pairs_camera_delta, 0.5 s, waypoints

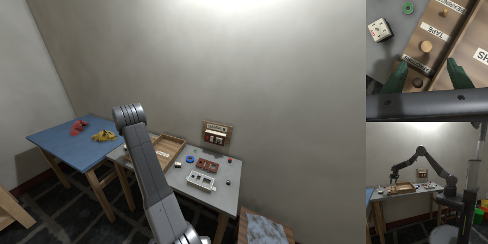R -338 148 968, -10 64 76, 99 -1 14, 63. Base. Camera 720, 0 -88 -47

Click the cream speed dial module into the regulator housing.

position x=-144 y=+17 z=+84 rotation rx=+10.2 ry=-18.2 rz=-9.7 | base forward=+0 left=+0 turn_left=+0.0
